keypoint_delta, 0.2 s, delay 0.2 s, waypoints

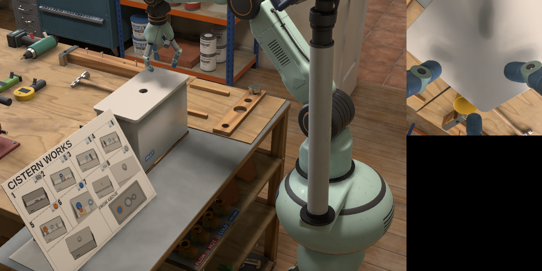R -146 889 1792, 0 100 8, -99 -2 17, 69, tips 0 -44 147, 36 21 147, -36 21 147. Base. Camera 1162, 0 55 84, 100 1 0

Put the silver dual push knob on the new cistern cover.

R579505558493498519514504475t500509499i492496498m508496498 B500501500
